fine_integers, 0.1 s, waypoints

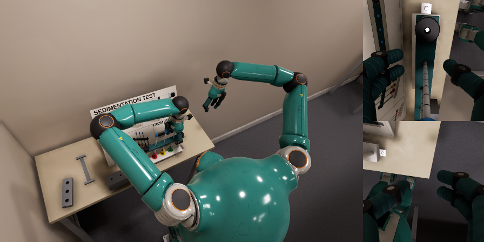R 418 -121 1096, 0 1 -100, 34 -94 -1, 34, tips 0 -26 145, 12 25 147, -12 25 146. L 366 83 1001, 1 -1 -100, -99 -14 -1, 50, tips 0 34 145, 12 -33 147, -12 -33 147. Base. Camera -137 381 1888, 52 -33 -79, -37 -92 14
41847,-12094,109617,-30890,-5394,46,3427,0,-2626,14529,1152,2521,14652,-1151,2502,14607,36573,8283,100071,23694,-20626,174,5041,0,3435,14520,1152,-3333,14673,-1151,-3299,14678,0,0,0

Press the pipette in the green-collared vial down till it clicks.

41908,-12063,110345,-30884,-5391,-151,3359,0,-2613,14532,1151,2538,14648,-1152,2512,14601,36883,8232,99803,23706,-20631,1,5131,0,3445,14516,1152,-3434,14643,-1152,-3350,14687,-11,-3,1
